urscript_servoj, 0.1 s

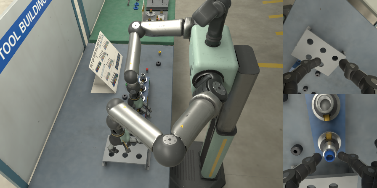R joints 89 7 -113 100 -66 -4 4, 425 18 150, -1 2 -100, -100 2 1, 29, tips 0 -24 145, 23 84 142, 0 22 146, -23 84 142. L joints 122 63 -124 118 -79 9 -7, 452 351 315, 1 0 -100, 85 52 1, 32, tips 0 26 145, 23 -103 129, 0 -24 146, -23 -102 129. Torso joints 898. Base. Camera 259 891 1346, 9 -65 -75, -99 -9 -5
servoj([1.5525, 0.1151, -1.9792, 1.7384, -1.1508, -0.0775, 0.0611]) # right
rq_move(197) # right
set_thumb([0.000, -0.024, 0.145]) # right
set_index([0.023, 0.084, 0.142]) # right
set_middle([0.000, 0.022, 0.146]) # right
set_ring([-0.023, 0.084, 0.142]) # right
servoj([2.1264, 1.0988, -2.1623, 2.0596, -1.3718, 0.1648, -0.1165]) # left
rq_move(191) # left
set_thumb([0.000, 0.026, 0.145]) # left
set_index([0.023, -0.103, 0.129]) # left
set_middle([0.000, -0.024, 0.146]) # left
set_ring([-0.023, -0.102, 0.129]) # left
set_torso([0.898])
set_base([0.000, 0.000, 0.0000])

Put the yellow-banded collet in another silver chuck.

rq_move(191) # right
set_thumb([0.000, -0.025, 0.145]) # right
set_index([0.023, 0.099, 0.132]) # right
set_middle([0.000, 0.024, 0.146]) # right
set_ring([-0.023, 0.099, 0.132]) # right
rq_move(190) # left
set_index([0.023, -0.103, 0.128]) # left
set_base([0.000, 0.000, 0.0003])
